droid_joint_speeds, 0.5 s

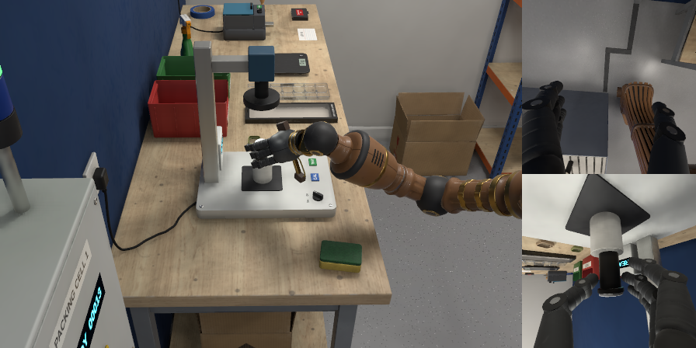R joints 29 43 97 3 -86 -47, 644 -623 1032, 53 -64 -56, 77 64 0, 34, tips 0 -25 145, 23 36 147, 0 26 146, -23 36 147. L joints -12 140 121 -49 56 -66, 435 370 1054, 0 0 -100, 0 -100 0, 126, tips 0 76 145, 23 -74 147, 0 -74 147, -23 -74 147. Torso joints 686. Camera 664 519 1824, -1 -79 -61, -100 1 0

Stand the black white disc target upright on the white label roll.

[-0.08, 0.05, 0.45, 0.04, -0.39, 0.09, 0.50, 0.000, -0.022, 0.000, 0.000, 0.001, 0.000, 0.000, 0.018, 0.000, 0.000, 0.001, 0.000, 0.00, 0.00, 0.00, 0.00, 0.00, 0.00, 0.00, 0.000, 0.000, 0.000, 0.000, 0.000, 0.000, 0.000, 0.000, 0.000, 0.000, 0.000, 0.000, 0.000]
